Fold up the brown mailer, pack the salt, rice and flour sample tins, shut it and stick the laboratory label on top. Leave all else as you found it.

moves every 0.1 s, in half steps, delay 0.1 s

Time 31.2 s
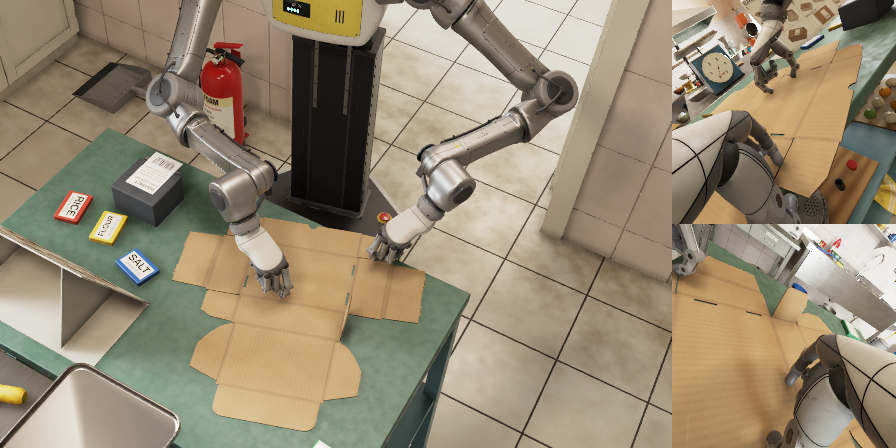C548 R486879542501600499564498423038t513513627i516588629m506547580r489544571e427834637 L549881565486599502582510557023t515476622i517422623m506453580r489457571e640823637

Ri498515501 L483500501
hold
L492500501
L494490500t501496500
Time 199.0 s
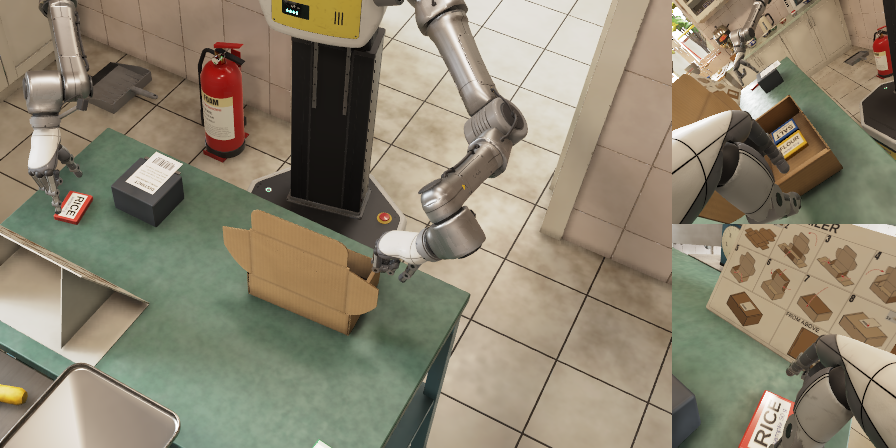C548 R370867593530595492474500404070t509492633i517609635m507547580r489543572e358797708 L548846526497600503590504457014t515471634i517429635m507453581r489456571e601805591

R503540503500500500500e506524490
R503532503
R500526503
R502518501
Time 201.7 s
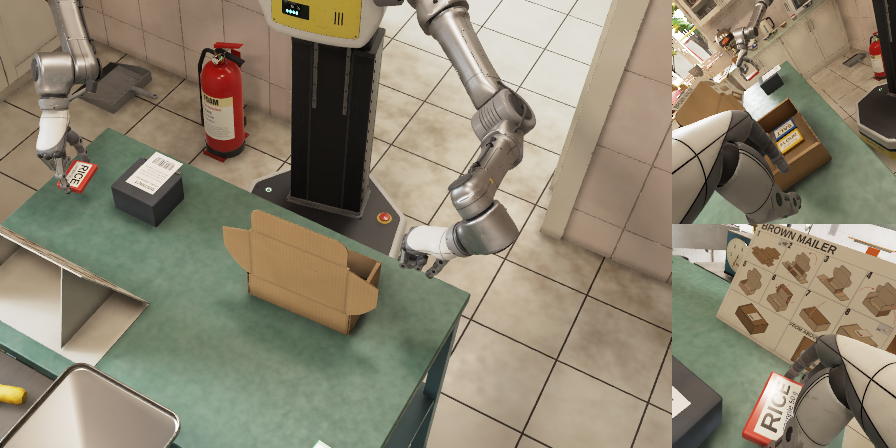C548 R377855599529595491472500404054t511503634i516598636m507547569r489545562e356788715 L561837522496600503590505457014t515471634i517429635m507453581r489456571e603798590

R597452507t500518500r499502499
R606468490501502498500t500518500i501483500
R610484476500502497500t500518500e508564438
R610490467498502499500t500518500e513570424
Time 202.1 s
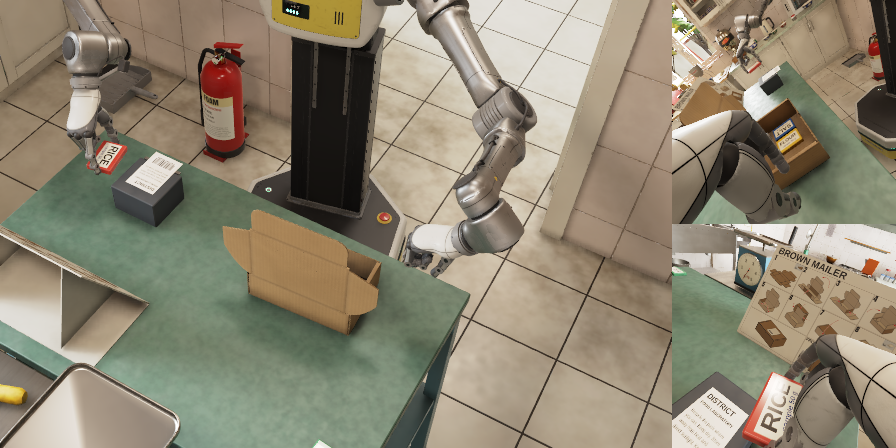C548 R395845602529595491470500405054t511503634i516598636m507548568r489547560e356789714 L563836522497600503590504457014t515471634i517429635m507453581r489456571e603797590

R608494463500502500500t500518500
R608496463500502500500t500518500
R608498463t500518500
R606498462500502500500t500518500
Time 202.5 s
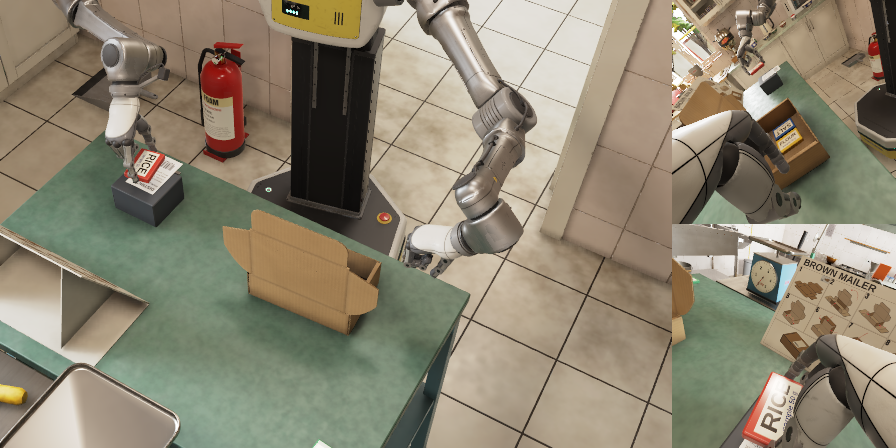C548 R417844594529595490468500405054t511503634i516598636m507548568r488547560e360803698 L562836522497600503590504457014t515471634i517429635m507453581r489456571e604797590

R606496462500502500500t500518500
R608496460500502500500t500518500
R606498462500502500500t500518500e564540394
R606498462t500518500e569532398
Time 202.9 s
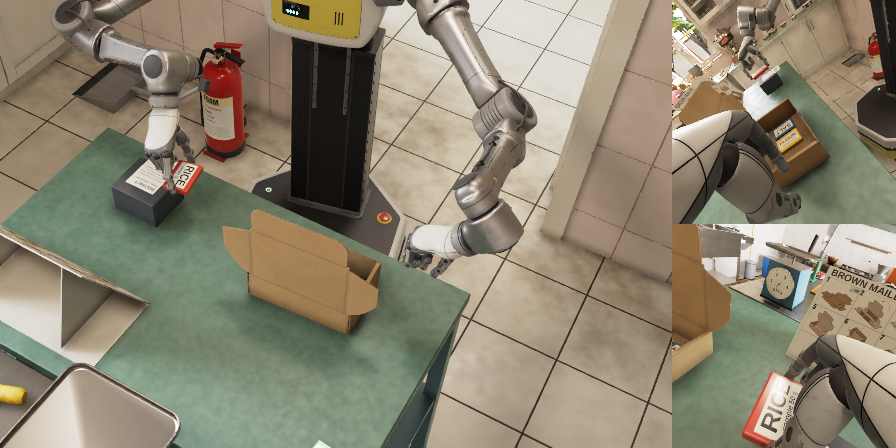C548 R439844586529595490466500406054t511503634i516598636m507548568r488547560e370816677 L563836522497600503590504457014t515471634i517429635m507453581r489456571e604797590

R605496463498502499500t500518500e575528403
R605496463498504499500t500518500e579524407
R605498463t500518500e584518411
R606498465t500518500e590514416
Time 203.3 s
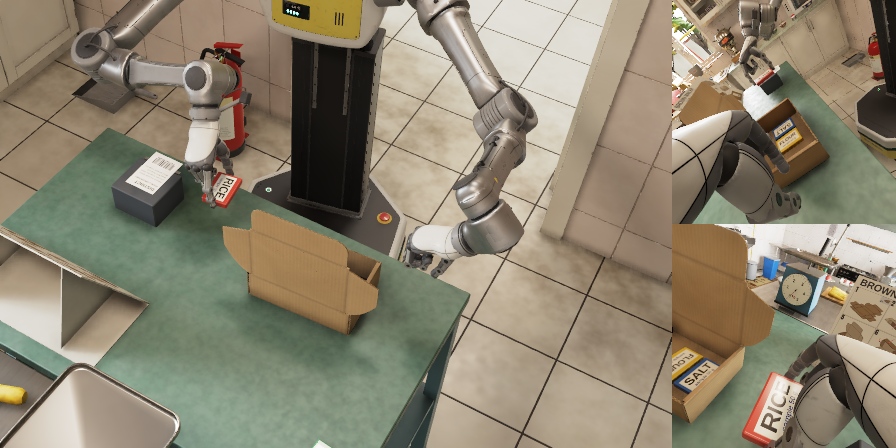C548 R461843578529595489464500407054t511503634i516598636m507548568r488547560e385822657 L563836522497600503590504457014t515471634i517429635m507453581r489456571e604797590

R605498463500502500500t500518500e592510423
R605496463t500518500e592504429
R602496464497502500500t500518500e593498435
R602498464497502500500t500518500e595496442
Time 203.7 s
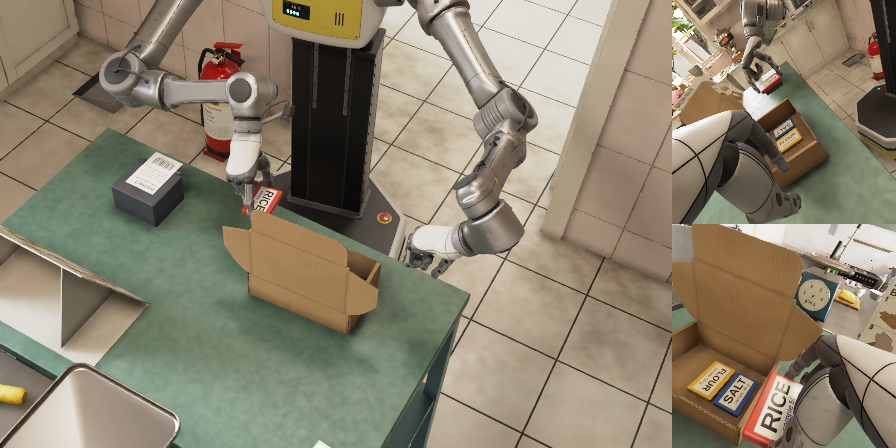C548 R483843569529595489463501407054t511503634i516598636m507548568r488547560e404824640 L563836522497600503590504457014t515471634i517429635m507453581r489456571e604797590

R602498461498504499500t499518500e598492447
R603500459t499518500e600488451
R598504453498504499500t499518500e597484457
R591510446t499518500e597484464
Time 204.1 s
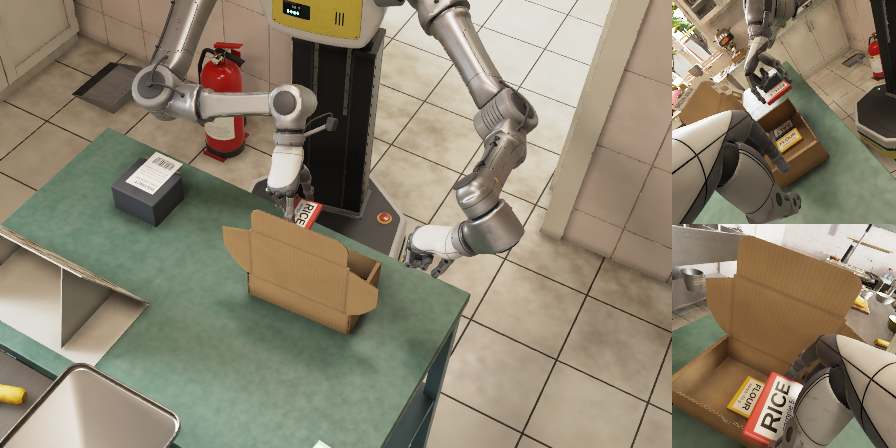C548 R504844561529595489461501408054t511503634i516598636m507548568r488547560e424822629 L563836522497600503590504457014t515471634i517429635m507453581r489456571e604797590

R573518436498504499500t499518500e587482472
R555526429498504499500t499518500e576482478
R531530429496504499500t499518500e561484484
R516530438496504499500t499518500e549488489
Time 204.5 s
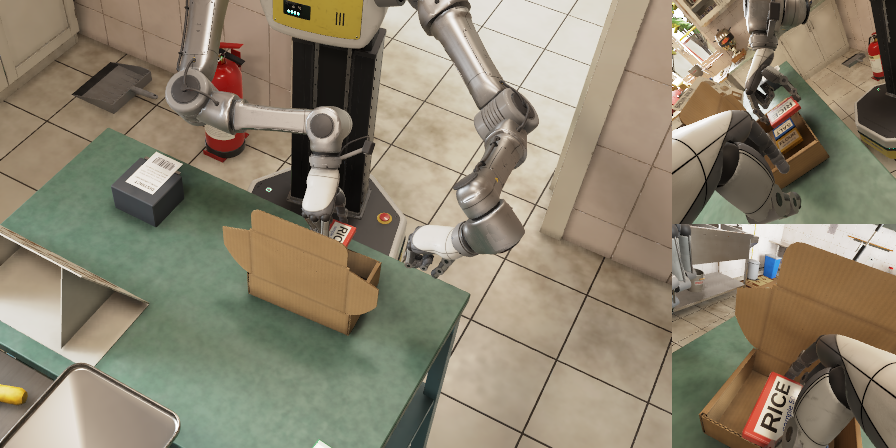C548 R521848548528595489459501409054t511503634i516598636m507548568r488547560e442818623 L563836522497600503590504457014t515471634i517429635m507453581r489456571e604797590

R507524448t499518500
R503520460t499518500
R500510479498502499500t499518500
R495502493t499518500
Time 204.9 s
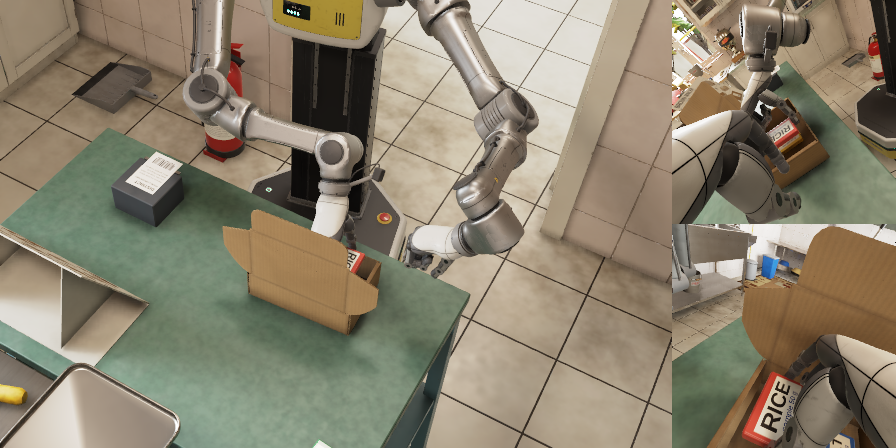C548 R524854536528595488458500409054t511503634i516598636m507548568r488547560e450816621 L563836522497600503590504457014t515471634i517429635m507453581r489456571e604797590

Rt499518500
Rt499518500
R497496503498500499500t499518500
Rt499518500
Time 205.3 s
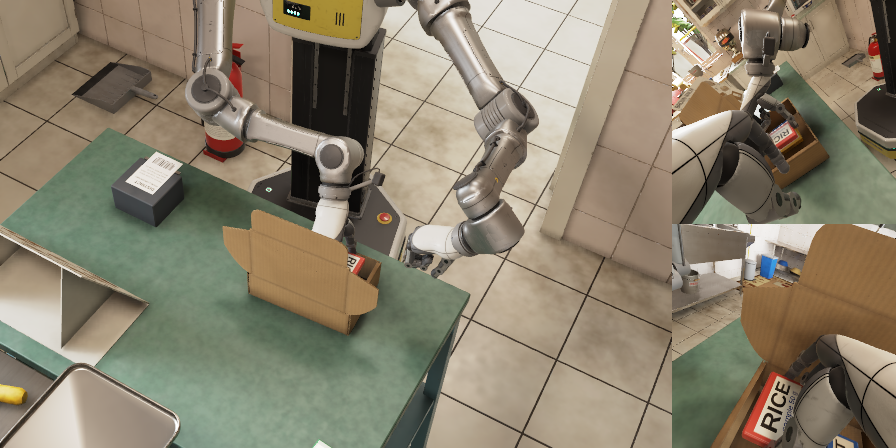C548 R524854535528595487457500410054t511503634i516598636m507548568r488547560e451816621 L563836522497600503590504457014t515471634i517429635m507453581r489456571e604797590

R497508500t499518500
R494526498t499518500
R494544498t499518500
R494554500t499518500
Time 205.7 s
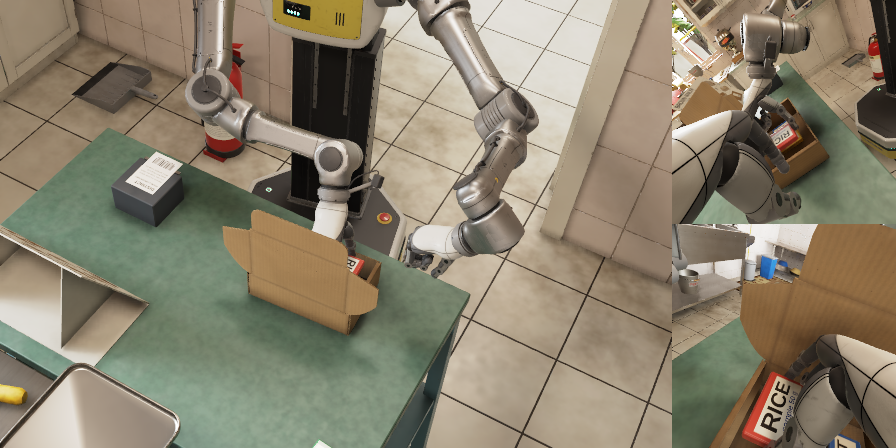C548 R524857535528595487457500410054t511503634i516598636m507548568r488547560e451817622 L563836522497600503590504457014t515471634i517429635m507453581r489456571e604797590

R496558502t499518500e512520510
R497554503497502500500t499518500e510510506
R499546504t499518500e506500500
R497538503t499518500e505496497
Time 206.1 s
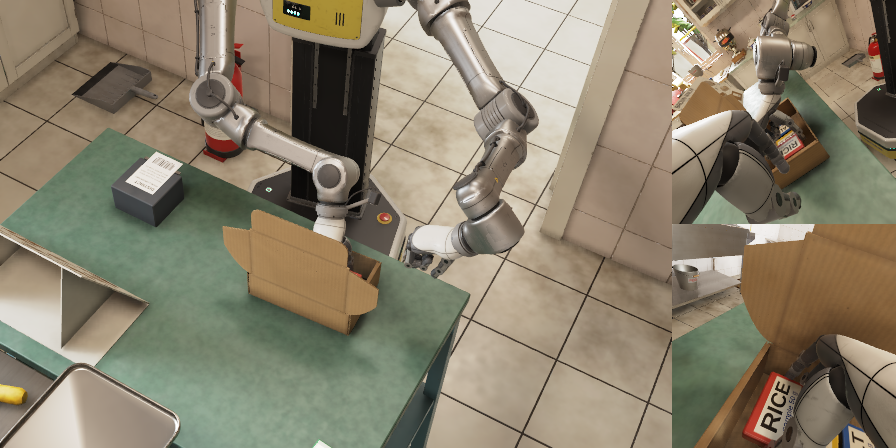C548 R523868534528595486457500410054t511503634i516598636m507548568r488547560e453821624 L563836522497600503590504457014t515471634i517429635m507453581r489456571e604797590

R496530502t499518500e507498498
R497522503t499518500e507496498
R499514504t499518500e507496498
Rt499518500
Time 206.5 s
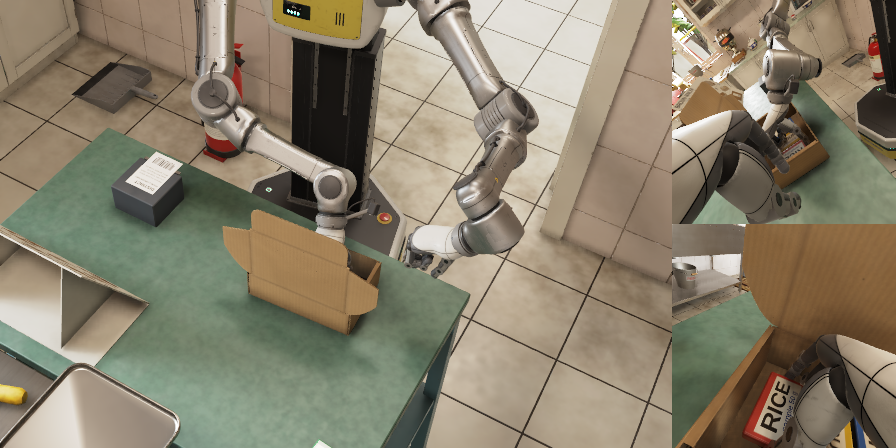C548 R524876534528595486456499410054t511503634i516598636m507548568r488547560e453821623 L563836522497600503590504457014t515471634i517429635m507453581r489456571e604797590

Rt499518500
Rt499518500
Rt499518500
Rt499518500
Rt499518500
R495496503t499518500
Rt499518500
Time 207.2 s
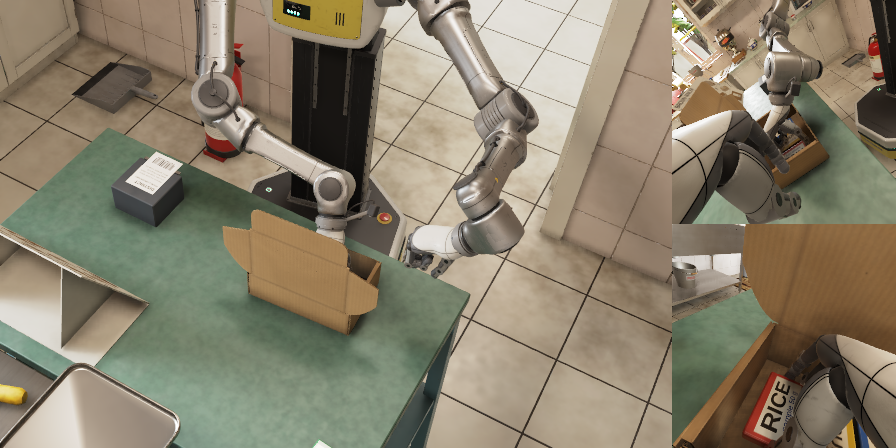C548 R523877534528595486456499410054t511503634i516598636m507548568r488547560e453821623 L563836522497600503590504457014t515471634i517429635m507453581r489456571e604797590

Rt499518500
Rt499518500
Rt499518500
Rt499513500i501487501
Rt499504500i500496500
Rt500499500i500501500
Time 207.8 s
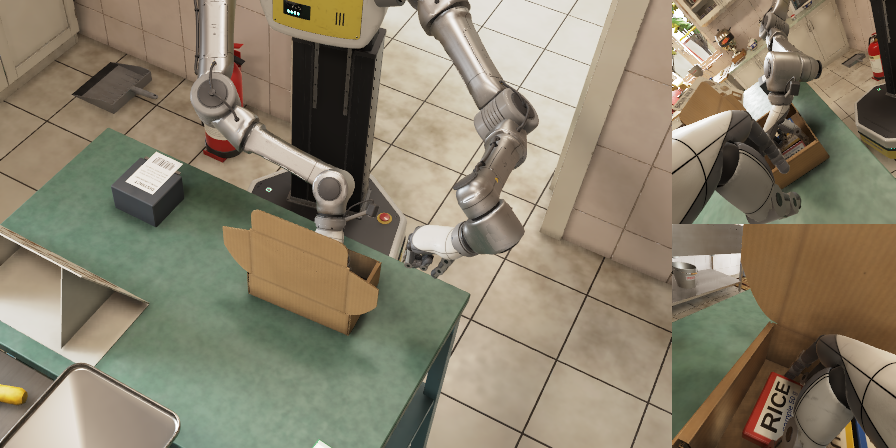C548 R523877534528595486456499410055t511502634i517598636m507548568r488547560e452821623 L563836522497600503590504457014t515471634i517429635m507453581r489456571e604797590

hold
Ri500501500
Rt500499500
Rt500497500i500503500
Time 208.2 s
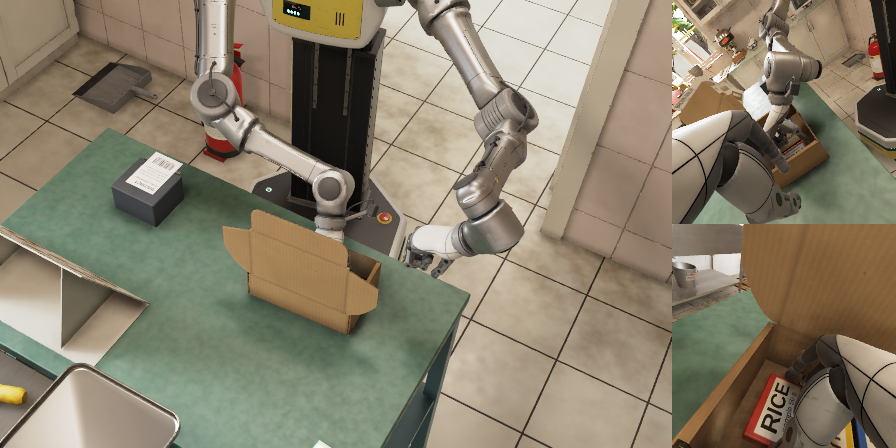C548 R523877534528595486456499410058t510500634i516601635m507548568r488547560e452821623 L563836522497600503590504457014t515471634i517429635m507453581r489456571e604797590

Rt499493500i500508500m500499503r500499503
Rm500500506r501497507
Rm500500506r501497507
Rm500500507r500498507
Rm500500506
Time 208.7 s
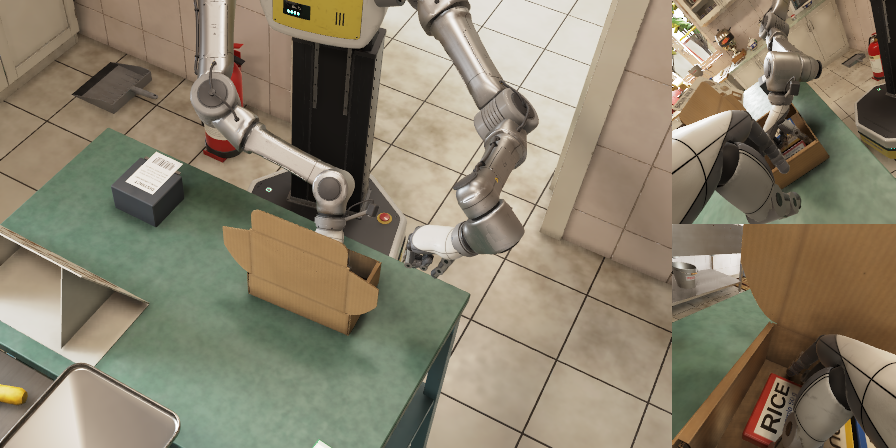C548 R523877534528595486456499410069t509493634i516609635m507548574r489544567e452821623 L563836522497600503590504457014t515471634i517429635m507453581r489456571e604797590

R499492504m500499505r500500503
R499474504
R499450502
R499422502r500500501
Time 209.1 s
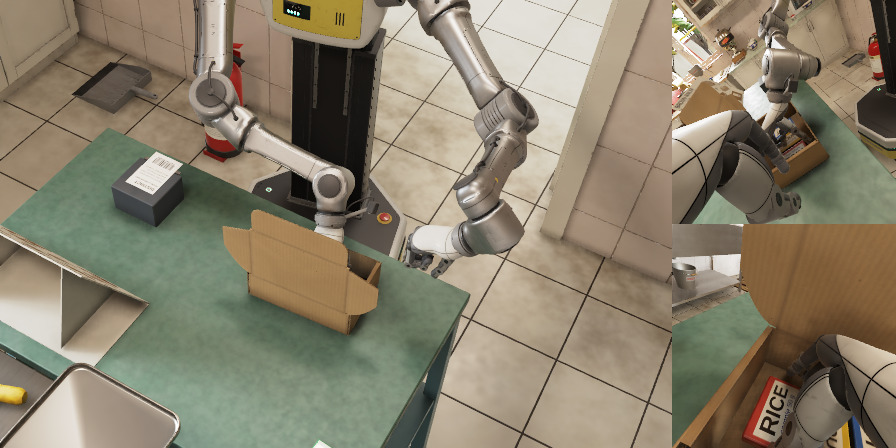C548 R523873534528595486456499410068t509493634i516609635m507547580r489544571e451820623 L563836522497600503590504457014t515471634i517429635m507453581r489456571e604797590

R499406507e487458478
R505404525e483460480
R511412546e483470486
R516426561
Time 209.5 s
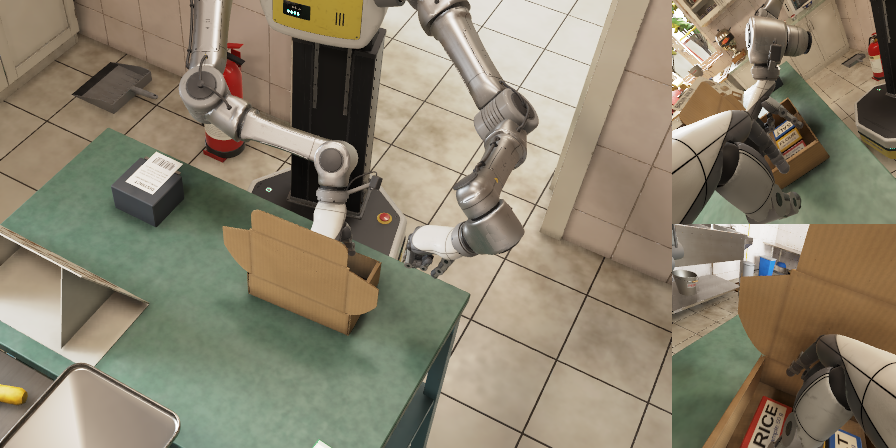C548 R524856537528595485456499410068t509493634i516609635m507547580r489543571e447813620 L563836522497600503590504457014t515471634i517429635m507453581r489456571e604797590

R518442565
R517456560
R512466550
R507480529
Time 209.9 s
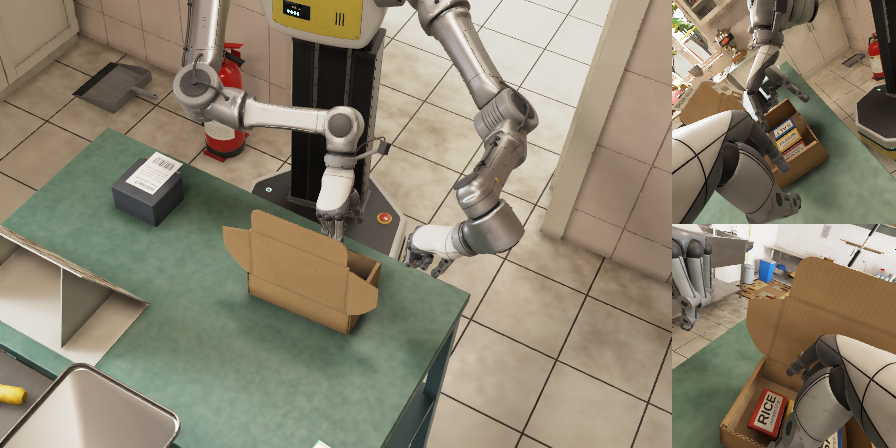C548 R527844549528595485456499410068t509493634i516609635m507547580r489543571e445812619 L563836522497600503590504457014t515471634i517429635m507453581r489456571e604797590

R502492513 L497496503
hold
hold
hold
hold
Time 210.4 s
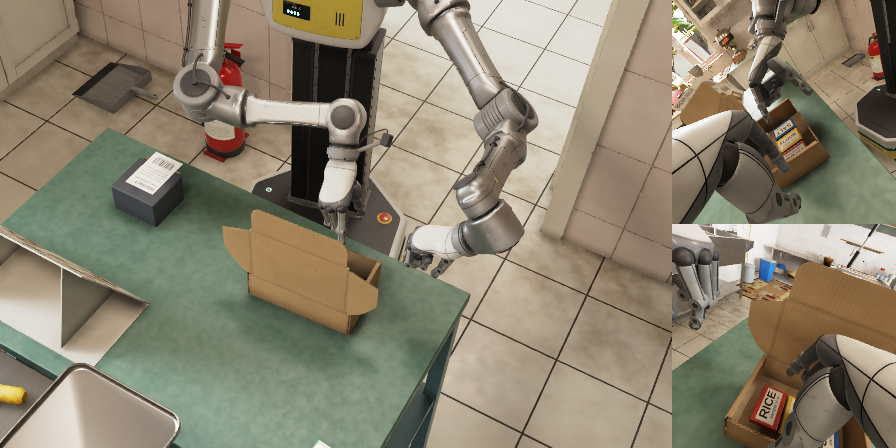C548 R528843551528595486456499410068t509493634i516609635m507547580r489543571e445812619 L563836522497600503590504457014t515471634i517429635m507453581r489456571e604797590

B499503499
B498510496
B496521491
B495533486
B493544482
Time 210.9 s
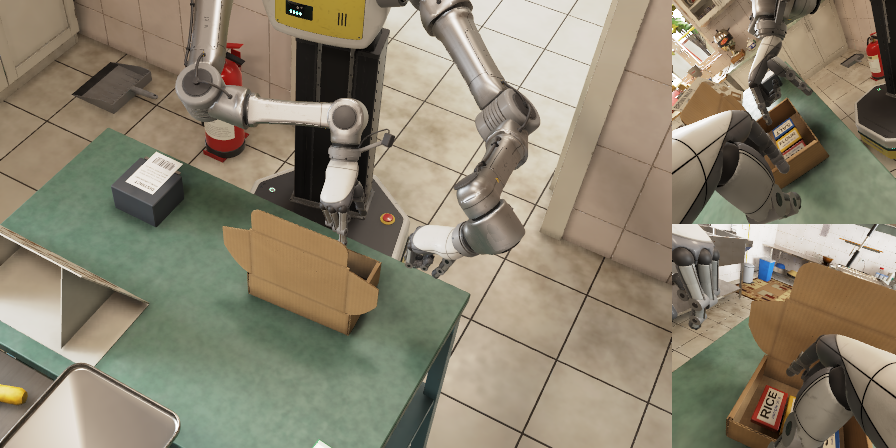C548 R529843551528595485455499411068t509493634i516609635m507547580r489543571e448812619 L564836521497600503590504456014t515471634i517429635m507453581r489456571e606797588

B492552479
B492557477
B492559476
R495498503 B491559476
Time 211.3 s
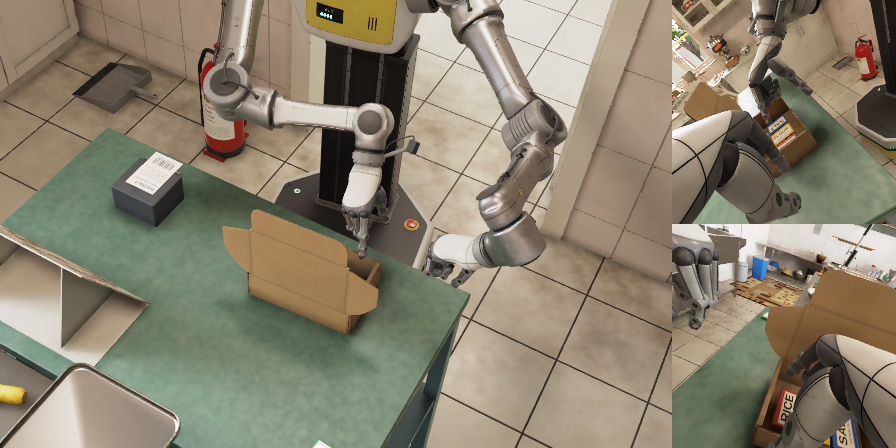C548 R541843547527595484450499413068t509493634i516609635m507547580r489543571e463812620 L574836515497600503587504451014t515471634i517429635m507453581r489456571e619797580

B491556477
B492552479
B493544482
B495535486
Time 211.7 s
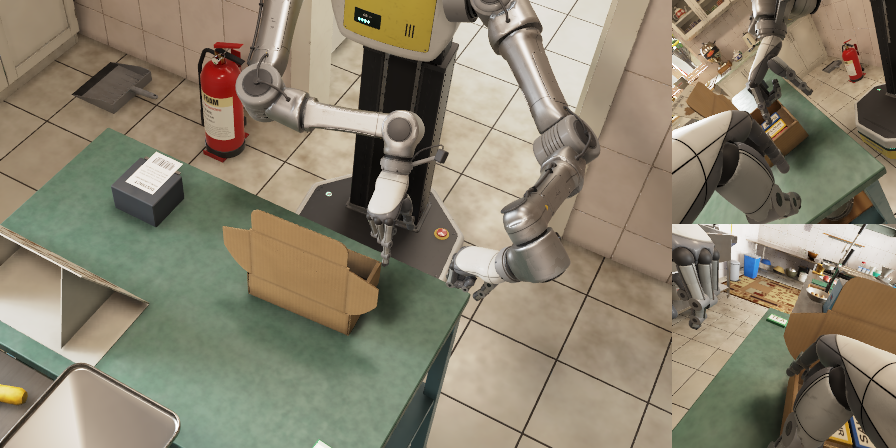C548 R553843542526595482445499417068t509493634i516609635m507547580r489543571e480812621 L584836509497600503583504445014t515471634i517429635m507453581r489456571e633797570

B496523491
B498512495
hold
hold
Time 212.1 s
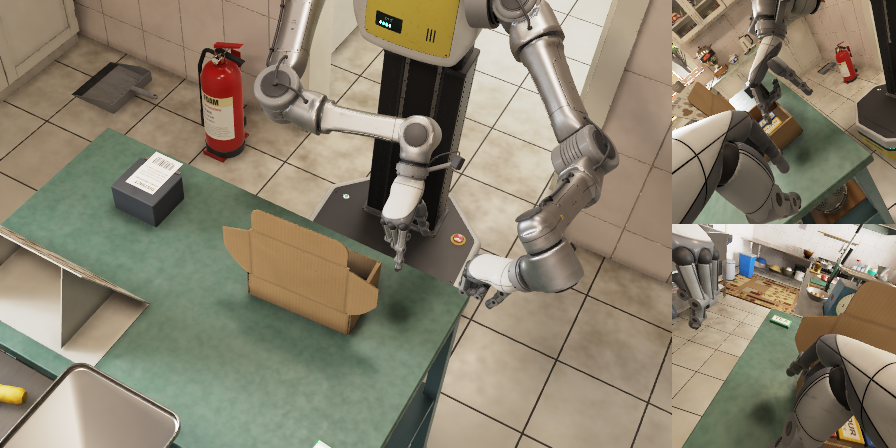C548 R559843540525595481442499418068t509493634i516609635m507547580r489543571e487812621 L588836505497600504582504443014t515471634i517429635m507453581r489456571e639797566

hold
hold
hold
hold
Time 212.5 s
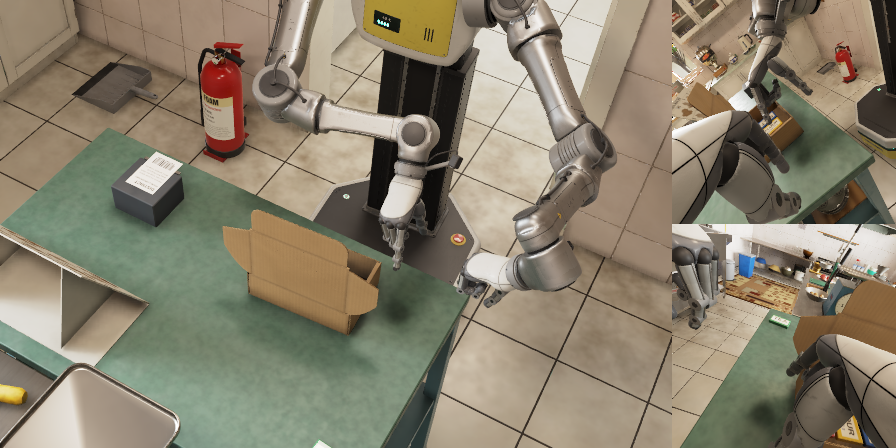C548 R558843540525595481442499419068t509493634i516609635m507547580r489543571e488812621 L588836505497600503582504443014t515471634i517429635m507453581r489456571e640797565

hold
hold
R501474511497494503500t500501500i500497500 L498490506499500502500t499503500i499496500
R503446521495486506500t501505500i500494500 L499482504497502503500t499507500i499493501e500486497
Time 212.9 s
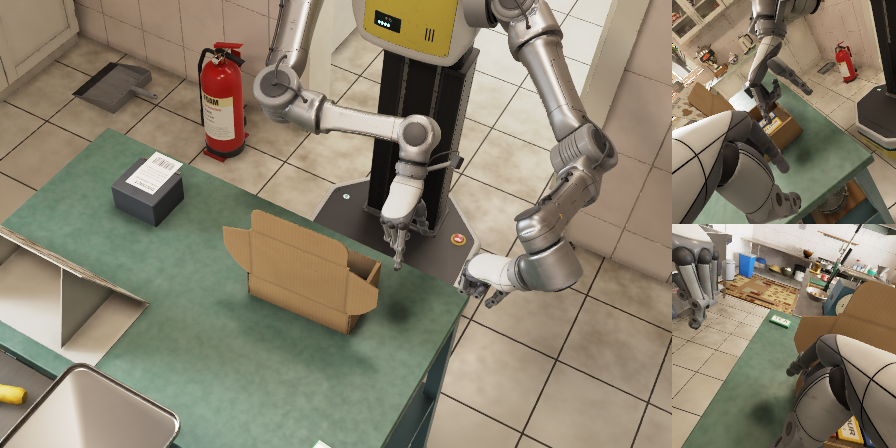C548 R558843540525595481442499419068t509493634i516609635m507547580r489543571e488812620 L588836505497600503582504443014t515471634i517429635m507453581r489456571e640797566

R504418532492478509500t501508500i500491500 L498472506497502503500t499507500i500492501e501476493
R504402538491474511500t502509500i500490500 L495468506496504505500t499505500e501474493
R503392542491472513500t502509500i500490500e469436487 L493464505496504505500i500497500
R502390541490470515500t502509500i500490500e464420487 L493462505495504506500
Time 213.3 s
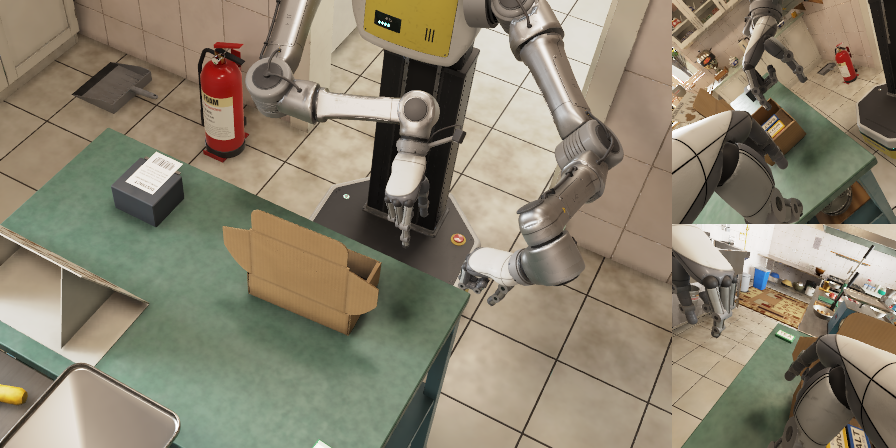C548 R559829545522595480454492412055t511501634i516599636m507547580r489543571e483805619 L587832505495600502581505441025t514478634i517421636m506453581r489456571e642794565

R492400538489466516500t502509500i500489500e454424495 L490458505496504507500
R480412533489464516500t502509500i500489500e446434504 L485458505495506509500
R465428528490464515500t502509500i500495500 L476460506492506509500
R455442522488464514500t502509500i500496500 L468466507492506509500
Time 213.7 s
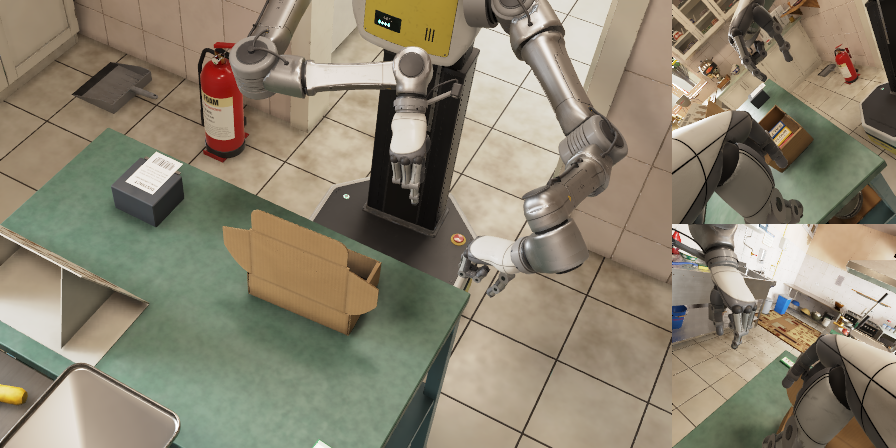C548 R558809552516596476476480405037t512512634i516585636m507547580r489543571e474791618 L585824505490600499578507438026t514479634i517420636m506453581r489456571e642791565

R446460517488464514500t499500500i500496500 L462472507494506510500
R439472513487464515500t500504499i501489498m500500498r500500498 L457478508492508512500
R431484510489466516500t500498500i500499500m500501500r500500499 L457484508491508511500
R428490507489466516500t501503500m500500501r500500501 L457488508492508509500
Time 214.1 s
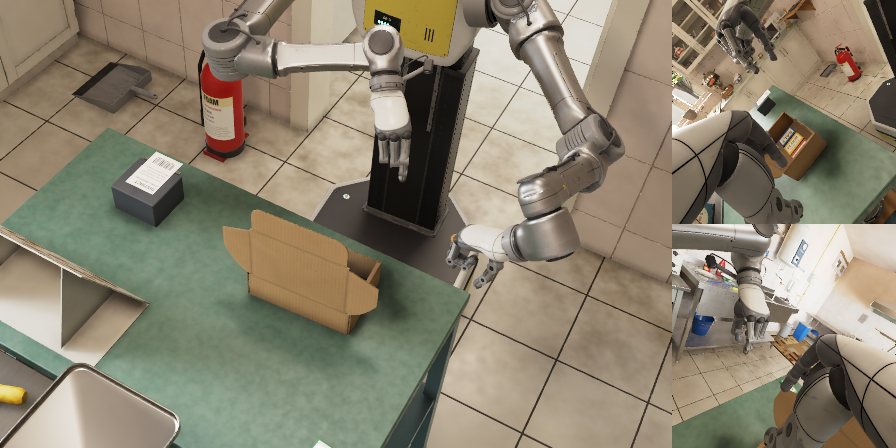C548 R547800555513595471503471404028t513518634i517578635m507547580r489544571e459785624 L578818506483598494575509434026t514479634i517420636m506453581r489456571e641791564

R425494504488464514500r500500501e418488562 L455490506494506510500
R422496505488464514500 L454494508494506510500
R420500505487466515500 L454496508494506510500
R421500503487466515500 L454496508492506509500
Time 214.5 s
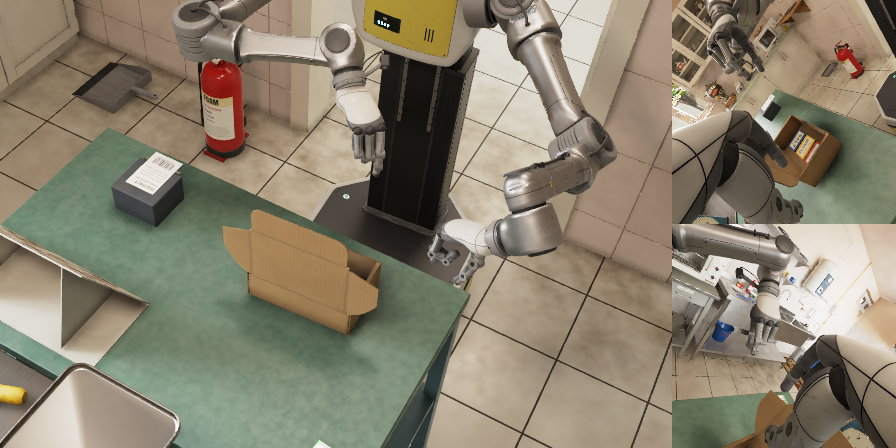C548 R532799556509594466530465411026t514521634i517580636m507547580r489543571e443782636 L568817506476597490571511430026t514479634i517420636m506453581r489456571e637792564

R421500503488466514500 L454498508492506509500
R421500503490464515500 L454498508492506509500
R421500503490464515500 L454498508494506510500
R422498502487464515500 L454498508494508510500
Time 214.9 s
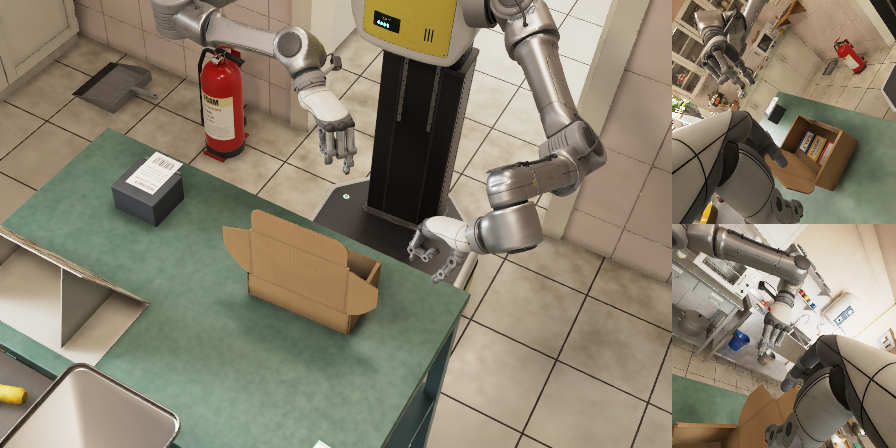C548 R516799556508591460555463425026t514521634i517580636m507547580r489544571e431778650 L559816507469594487567511426026t514479634i517420636m506453581r489456571e633794563

R422500502487466515500 L455500506492506509500
R424500503488466514500 L457500508492506509500
R423502500490466515500 L459500507492506509500
R426506497489466516500 L461500506494506510500
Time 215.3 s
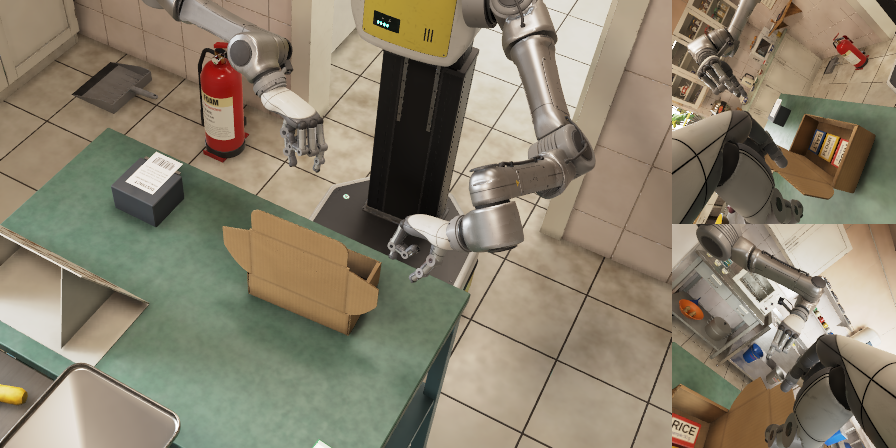C548 R500800555509588454575464445026t514521634i517580636m507547580r489544571e423767662 L549817508463591484562512423026t514479634i517420636m506453581r489456571e628796563

R431512491489466516500 L464502506495506509500
R437518488489464516500 L466502505493506508500e476498498
R442526485489464516500 L468502504493506508500
R445534482489464516500 L472502505493506508500
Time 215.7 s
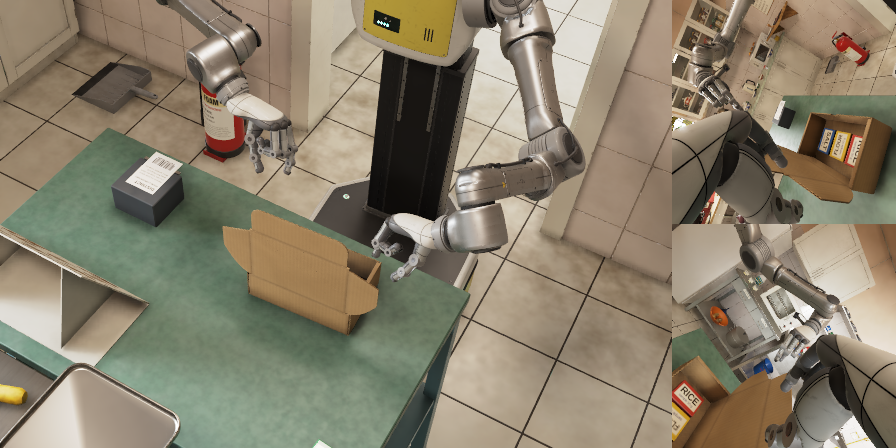C548 R485802553511585449590469468026t514521634i517580636m507547580r489544571e422764666 L541817508456588482558513420026t514479634i517420636m506453581r489456571e623797563

R451546474489464516500 L476506506494506510500
R456552465489464516500 L479506506494506510500
R464556462489466516500 L483510504494506510500
R469554463490470515500 L487512502492506509500
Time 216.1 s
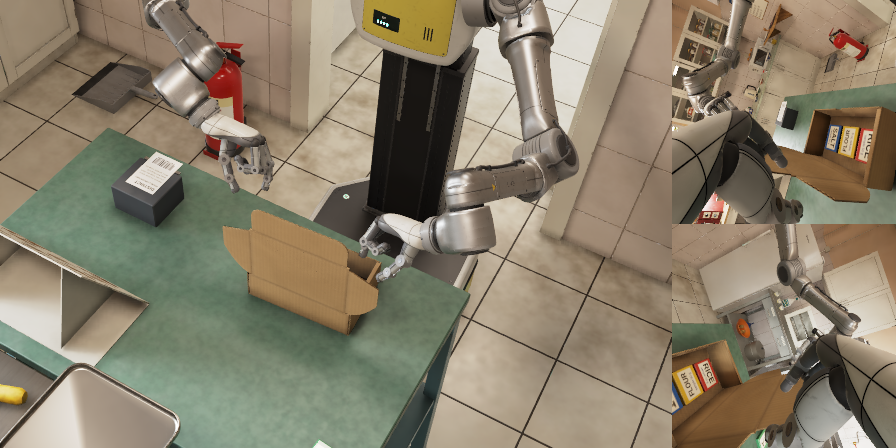C548 R475810547516582445597478495026t514521634i517580636m507547580r489544571e425777659 L535818509450584481554513417026t514479634i517420636m506453581r489456571e621799563

R474548469491476513500 L492514503492506509500
R480536477492480512500e535516453 L496510505493506508500
R488520490e522504471 L499506504
L499500504
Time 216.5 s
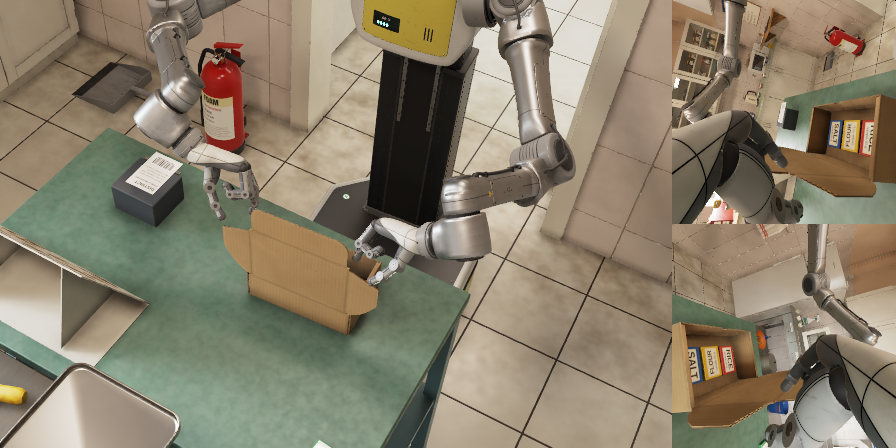C548 R469821540520579442598486514026t514521634i517580636m507547580r489544571e432783650 L533821509444580479549512414026t514479634i517420636m506453581r489456571e620802564

R500498503
hold
hold
hold
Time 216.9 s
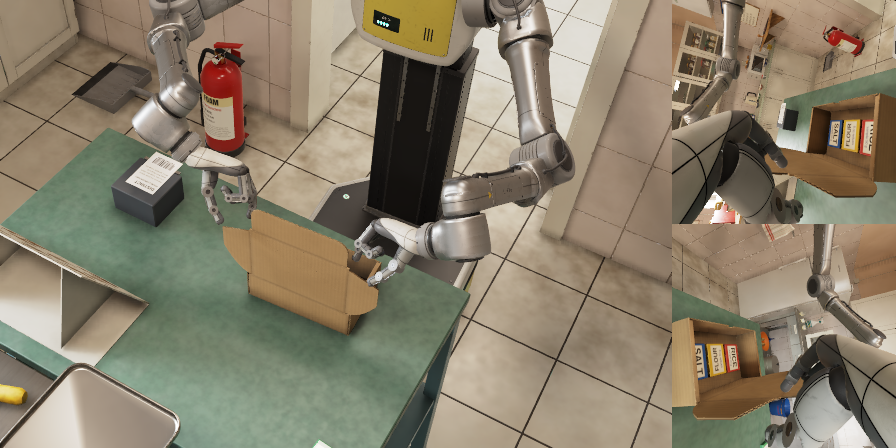C548 R469821540519579442598488516026t514521634i517580636m507547580r489544571e432783649 L532821509444580479549511413026t514479634i517420636m506453581r489456571e620802564

R502498501 L502498501
R504498501
hold
hold
R500498503
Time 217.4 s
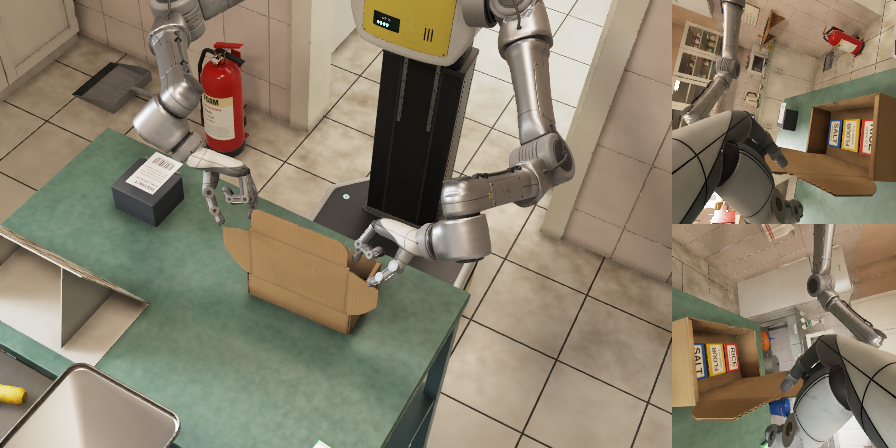C548 R469821539519579442598488515026t514521634i517580636m507547580r489544571e432783648 L532821509444580479549511413026t514479634i517420636m506453581r489456571e620802564

hold
R500512503 L503510503
R502534504 L506534502500500503500
R502550504 L505550504500498503500
R502550504500502497500 L503550505502496504500
R505538507503510497500 L502536507504490501500
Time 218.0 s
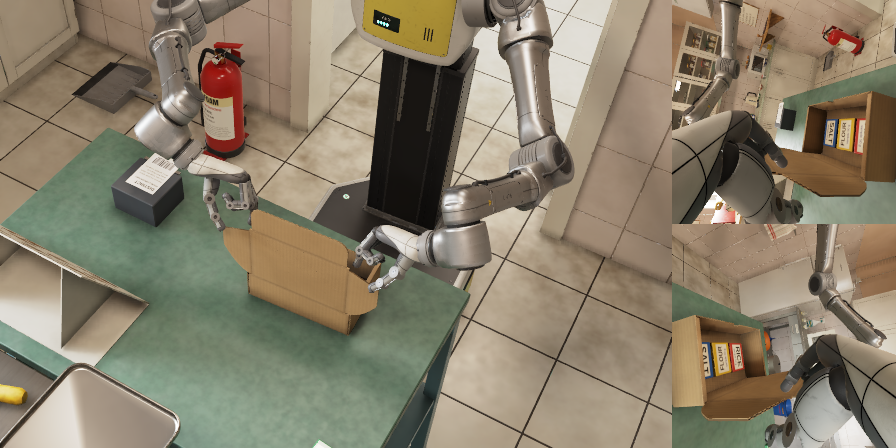C548 R469828539519579442598488516026t514521634i517580636m507547580r489544571e433787649 L533827509443579479549512414026t514479634i517420636m506453581r489456571e621806565

R509522508505522497500e491506513 L501524511507478498500
R511508509507530495500e484494518 L498508514508470497500
R511500509507536492500e481490526 L500502516510464498500
R511498509506538490500 L498498514510462501500
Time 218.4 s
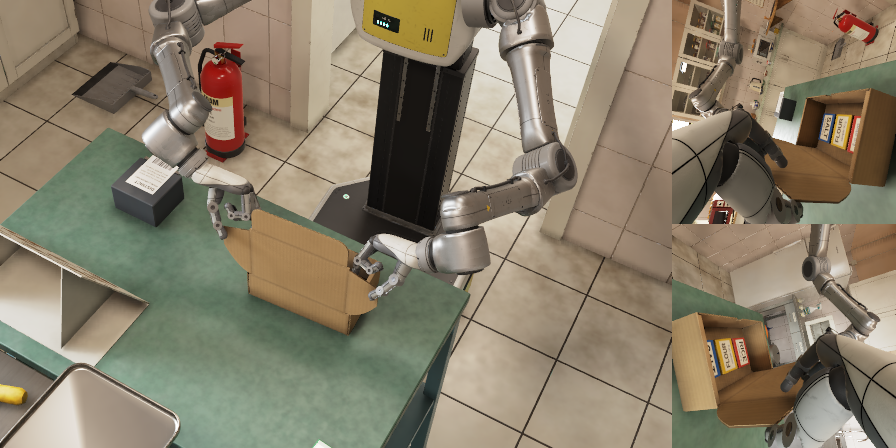C548 R470834540514581443599485502026t514521634i517580636m507547580r489544571e431788652 L533833510447581475560515422026t514479634i517420636m506453581r489456571e625812568

R509498508506538490500 L498498514511462502500
R509498508505536491500 L498498511511464502500
R509498508502532494500 L498498511509468502500
R510498506503530497500t500501500 L497498513506470502500e521516513
